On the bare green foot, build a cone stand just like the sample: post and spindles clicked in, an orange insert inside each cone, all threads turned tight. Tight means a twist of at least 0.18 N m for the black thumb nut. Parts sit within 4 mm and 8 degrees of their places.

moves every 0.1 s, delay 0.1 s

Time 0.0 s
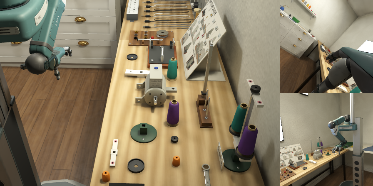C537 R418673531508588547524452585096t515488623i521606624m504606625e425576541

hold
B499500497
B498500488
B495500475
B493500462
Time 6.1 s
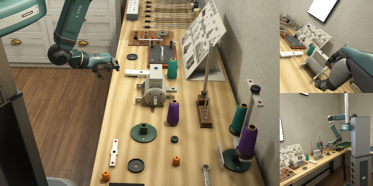C537 R475664506529591528590463525035t515512624i516581625m506544574e462542492

R542474480505513505500
R542473480504512505500
R542472480504512505500
R542473479504512505500
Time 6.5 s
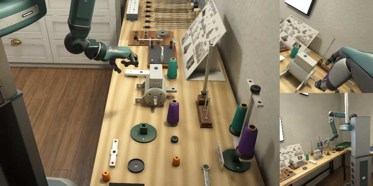C537 R493653499528591530595470505035t515512624i516581625m506544574e462525480

R542473479504511505500
R542473480504511505500
R543473480504510506500
R542474480504510508500
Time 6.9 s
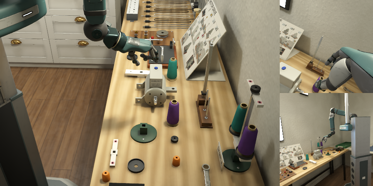C537 R511642491525592531597478487035t515512624i516581625m506544574e459512471

R543475480503510511500
R541476481502509513500
R534480485502507511500
R526485489501505508500
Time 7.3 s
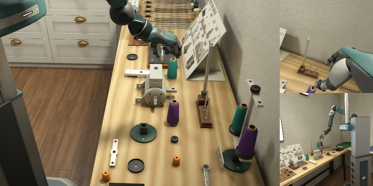C537 R529631484514593532596494473035t515512624i516581625m506544574e456505466

R514492494
R505497497500501501500
hold
hold
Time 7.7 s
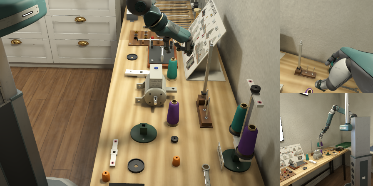C537 R534628482510594533595500470035t515512624i516581625m506544574e455504465

hold
hold
R499500499
hold
hold
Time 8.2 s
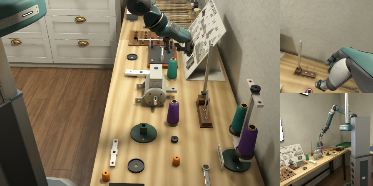C537 R534628482511594533595500470035t515512624i516581625m506544574e455504465

hold
R500501500
R500505500e500505500
R500510500e500511500
R500516500e499516500
R500520500e500520500
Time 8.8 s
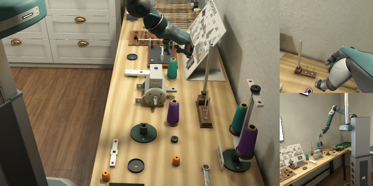C537 R534632482511594533595500470035t515512624i516581625m506544574e455509465

R500525500e502524500
R500526500e503525500
R500523500e501522500
R499521499e500521500
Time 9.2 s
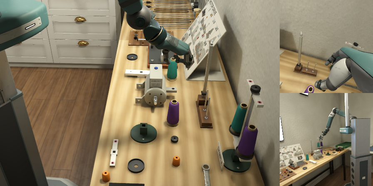C537 R534642482511594533595500470035t515512624i516581625m506544574e456519465

R499520499e500521500
R500520500e499520500
R500522500e500522500
R500521500e500521500
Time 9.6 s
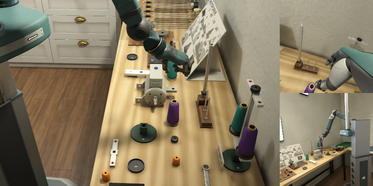C537 R534651482511594533595500470035t515512624i516581625m506544574e456528465

R500521500e500521500
R500521500e500521500
R499521500e500521500
R500520500e500520500
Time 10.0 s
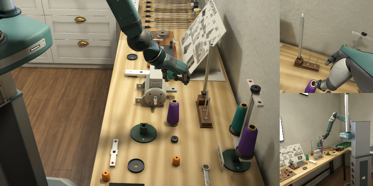C537 R534660482511594533595500470035t515512624i516581625m506544574e456537465

R500520500e500520500
R500519499e499519500
R500520499e499520500
R500521500e500521500
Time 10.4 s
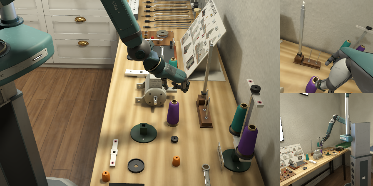C537 R534669482511594533595500470035t515512624i516581625m506544574e456546465

R500520500e500520500
R500518500e499518500
R499514500e497515500
R499508500e497509500
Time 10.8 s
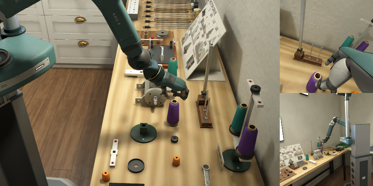C537 R534677482511594533595500470035t515512624i516581625m506544574e456554465

R500502500
hold
hold
hold
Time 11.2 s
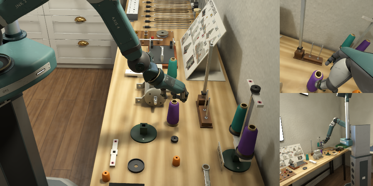C537 R534678482511594533595500470035t515512624i516581625m506544574e455554465

hold
R500508501
R500517503
R500521504500499501500
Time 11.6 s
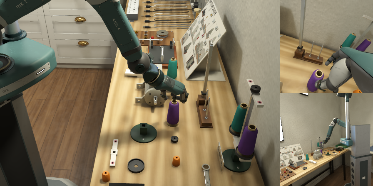C537 R534682483511594533595500470035t515512624i516581625m506544574e457557465

R500519504
R501516504500499500500
R501514503
R500509502
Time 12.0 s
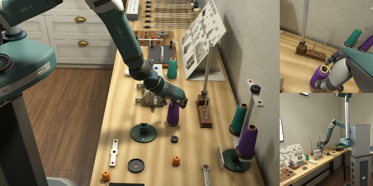C537 R534689484509594533596500471035t515512624i516581625m506544574e460563466

hold
R500500500
Rt500506500i500495500
hold
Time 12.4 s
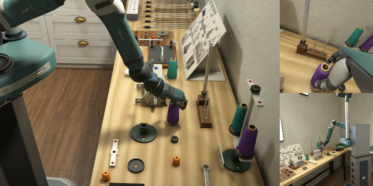C537 R534690484510594533596500472032t515515625i516579625m506544574e460563466

Rt500506500i500495500
Rt500504500i500495500
Rt500504500i500495500
Rt499504500i499496500
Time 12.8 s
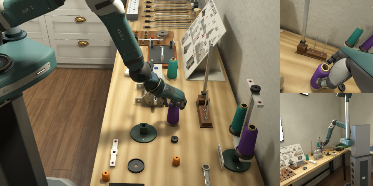C537 R534690484510594533596500472023t516520625i516573625m506544574e460563466

Rt499504500i499496500
Rt500505500i500495500
Rt500501500i500499500
Rt500506499i501494499m500500499
